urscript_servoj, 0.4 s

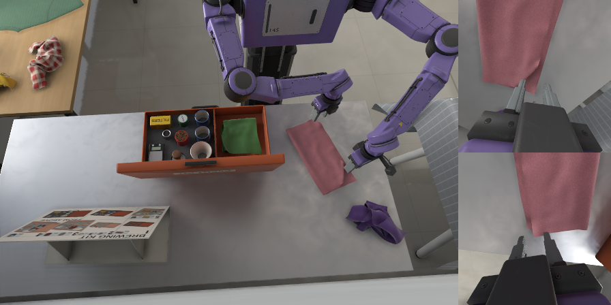R joints 73 -5 80 92 -75 -103 109, 319 128 53, 1 -5 -100, 38 -92 5, 37. L joints 91 44 65 89 -66 -72 -94, 542 214 52, 3 -8 -100, -37 92 -9, 37. Torso joints 836. Base. Camera 918 -257 1111, -40 2 -92, 7 100 -1
servoj([1.2699, -0.0835, 1.4027, 1.6018, -1.3133, -1.8035, 1.9022]) # right
rq_move(153) # right
servoj([1.5917, 0.7634, 1.1417, 1.5565, -1.1541, -1.2653, -1.6384]) # left
rq_move(155) # left
set_torso([0.836])
set_base([0.000, 0.000, 0.0000])

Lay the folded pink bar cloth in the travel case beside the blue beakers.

servoj([1.2681, 0.0756, 1.4584, 1.7168, -1.3571, -1.7877, 1.5584]) # right
rq_move(154) # right
servoj([1.6818, 0.7744, 1.0704, 1.6538, -1.1455, -1.3003, -1.2754]) # left
set_base([0.000, 0.000, 0.0001])
